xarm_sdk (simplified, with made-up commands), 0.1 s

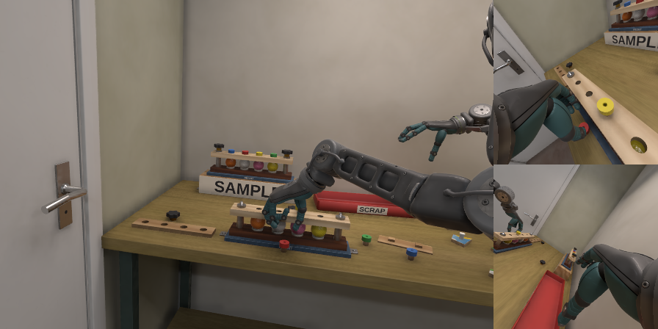R 355 -261 1097, 38 32 -87, 67 55 50, 96, tips 15 -12 123, 21 106 124, 4 106 125, -13 107 122. L 432 324 934, 8 -16 -98, -90 -44 0, 37, tips 15 -21 125, 24 -73 125, 6 -73 125, -10 -40 67. Base. Camera -74 962 1263, 70 -68 -22, -68 -73 6
right.set_servo_cartesian([354.9, -261.2, 1097.3, 150.3, -0.6, 129.5])
right.set_gripper_position(850)
right.move_thumb(14.9, -12.1, 123.1)
right.move_index(21.1, 105.7, 124.2)
right.move_middle(3.9, 106.3, 125.3)
right.move_ring(-12.5, 106.7, 121.6)
left.set_servo_cartesian([431.8, 324.2, 934.3, 179.9, -10.2, -63.9])
left.set_gripper_position(329)
left.move_thumb(15.3, -21.0, 124.6)
left.move_index(23.7, -73.0, 125.4)
left.move_middle(6.3, -73.3, 125.2)
left.move_ring(-10.0, -40.3, 66.6)
base.move(0.0, 0.0, 0.0)

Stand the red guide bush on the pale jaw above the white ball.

right.move_thumb(14.9, -12.0, 123.1)
left.set_servo_cartesian([431.2, 324.4, 930.3, 179.9, -10.2, -64.0])
left.move_thumb(15.2, -20.9, 124.5)
left.move_index(23.7, -73.2, 125.4)
left.move_middle(6.3, -73.5, 125.2)
left.move_ring(-10.0, -40.3, 66.7)
base.move(0.2, 0.1, 0.0)
